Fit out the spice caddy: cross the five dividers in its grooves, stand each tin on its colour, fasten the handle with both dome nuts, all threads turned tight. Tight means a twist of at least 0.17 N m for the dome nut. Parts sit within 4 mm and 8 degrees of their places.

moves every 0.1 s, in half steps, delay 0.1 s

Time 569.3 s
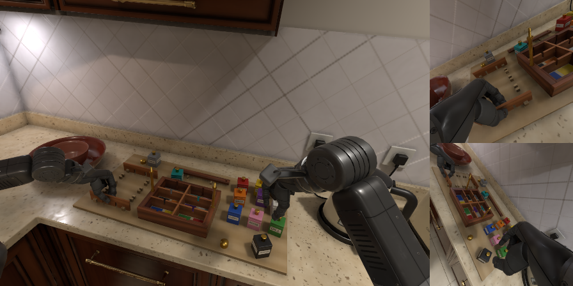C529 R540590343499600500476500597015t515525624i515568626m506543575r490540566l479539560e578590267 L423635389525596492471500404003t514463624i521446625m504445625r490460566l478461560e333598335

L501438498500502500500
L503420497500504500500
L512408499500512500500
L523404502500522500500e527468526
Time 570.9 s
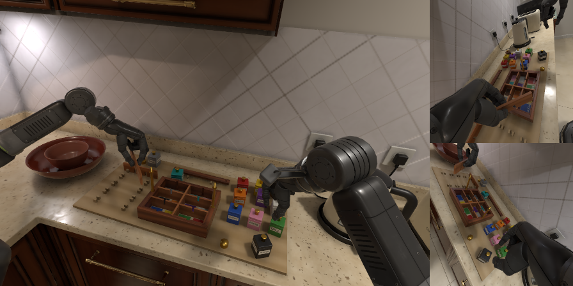C529 R540590343499600500476500597015t515525624i515568626m506543575r490540566l479539560e578590267 L450597391514596477409503458003t514463624i521446625m504446625r490460566l478461560e364587355

L544480501501540498500
L542480501500538500500
L542482501500538500500
L544486501502540499500
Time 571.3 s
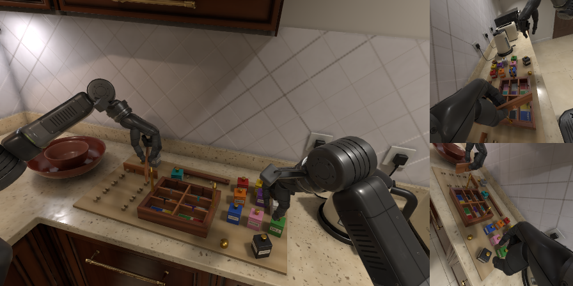C529 R541590343499600500476500597015t515525624i515568626m506543575r490540566l479539560e578590267 L459594392507596474401503485003t514463624i521446625m504446625r490460566l478461560e380584358

L544492501501540498500
L542500501499538498500
L542518501499538498500
L542542501502538499500
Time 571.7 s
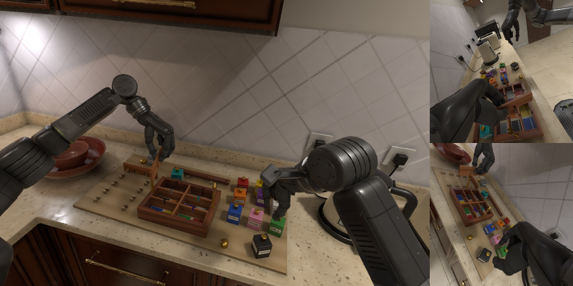C529 R541590343499600500476500597015t515525624i515568626m506543575r490540566l479539560e578590267 L468594392501596473401505512003t514463624i521446625m504446625r490460566l478461560e398581358

L531570500502530499500
L514588498500516500500e518538504
L500588500
L494576500
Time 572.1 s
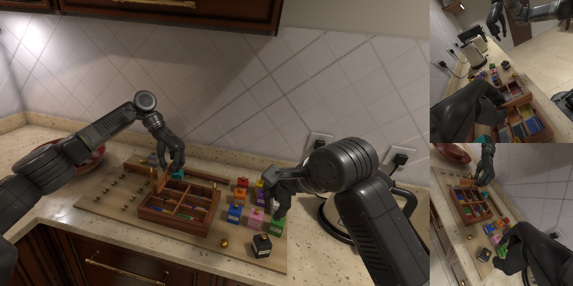C529 R541591343499600500476500597015t515525624i515568626m506543575r490540566l479539560e578590267 L473610393497596473404505526003t514463624i521446625m504446625r490460566l478461560e405587358

L498554499
L499532498
L499516496
hold
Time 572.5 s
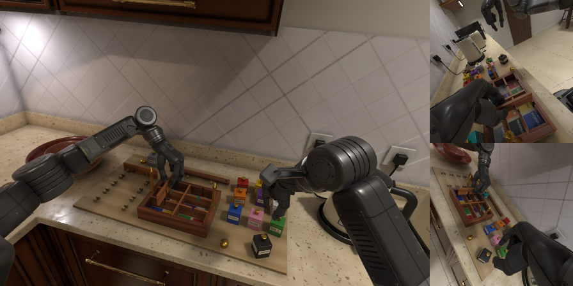C529 R541590343499600500476500597015t515525624i515568626m506543575r490540566l479539560e578590267 L473619393498596473404505526003t514463624i521446625m504446625r490460566l478461560e403592359

hold
hold
L498498499
L498498499502502499500
